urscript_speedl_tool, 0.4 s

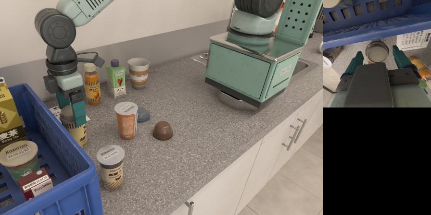R -224 375 522, 0 100 0, -67 0 75, 88. Camera 492, 3 56 83, 100 -5 0

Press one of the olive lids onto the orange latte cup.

speedl(in_tool([-0.107, 0.000, -0.044, 0.00, 0.00, -0.10]), a=5)
rq_move(17)
